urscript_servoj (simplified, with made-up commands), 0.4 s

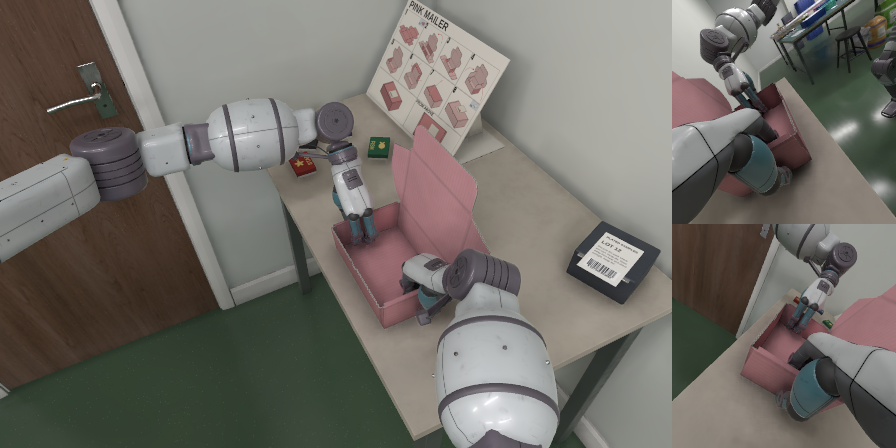R joints 102 35 -81 80 99 -53 -39, 822 -50 26, 0 4 -100, 27 96 4, 6, tips 23 49 151, 30 75 154, 7 75 153. L joints 102 33 -76 56 115 -79 -86, 853 186 22, -1 -5 -100, 22 97 -5, 4, tips 21 -48 152, 29 -72 154, 5 -73 153. Torso joints 391. Base. Camera 390 -424 864, 39 57 -72, 78 -62 -7
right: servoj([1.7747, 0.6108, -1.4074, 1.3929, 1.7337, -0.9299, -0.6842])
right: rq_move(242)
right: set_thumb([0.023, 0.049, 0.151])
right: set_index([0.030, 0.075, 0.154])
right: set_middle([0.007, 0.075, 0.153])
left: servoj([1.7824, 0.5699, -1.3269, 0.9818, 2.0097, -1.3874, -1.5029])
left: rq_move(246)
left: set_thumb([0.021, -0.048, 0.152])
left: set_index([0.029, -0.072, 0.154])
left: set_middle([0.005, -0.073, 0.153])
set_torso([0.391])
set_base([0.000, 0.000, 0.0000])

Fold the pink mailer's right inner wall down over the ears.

right: servoj([1.7727, 0.6112, -1.4101, 1.3917, 1.7293, -0.9284, -0.6841])
right: rq_move(236)
right: set_thumb([0.023, 0.047, 0.151])
right: set_index([0.031, 0.075, 0.153])
right: set_middle([0.007, 0.077, 0.153])
left: servoj([1.7794, 0.5704, -1.3293, 0.9842, 2.0047, -1.3822, -1.5060])
left: rq_move(238)
left: set_thumb([0.020, -0.046, 0.152])
left: set_index([0.029, -0.074, 0.154])
left: set_middle([0.005, -0.076, 0.153])
set_base([0.000, 0.000, -0.0002])
